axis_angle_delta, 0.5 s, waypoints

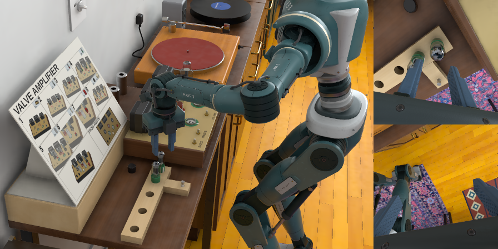R 243 -409 1072, 0 0 -100, 0 -100 0, 110. L 332 465 873, 0 0 -100, -61 -79 0, 39. Base. Camera -240 1680 1848, 32 -77 -55, -91 -41 4

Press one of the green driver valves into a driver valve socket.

left position: 1.2 -0.9 -3.2; rotation: 0.02 -0.02 1.00 0.5
base: 0.0 0.0 0.0
